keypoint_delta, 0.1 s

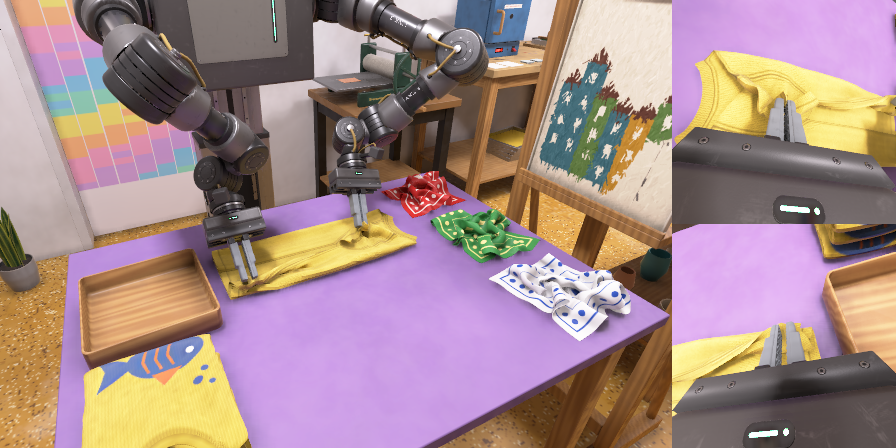R -166 493 630, 34 64 -68, -89 0 -45, 8. L 55 487 809, 13 71 -69, -91 -20 -37, 3. Base. Camera 1335, 0 52 85, 100 0 0

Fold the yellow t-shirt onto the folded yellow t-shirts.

R500500500521500511480500490 L500500500475494490526505510 B500500500
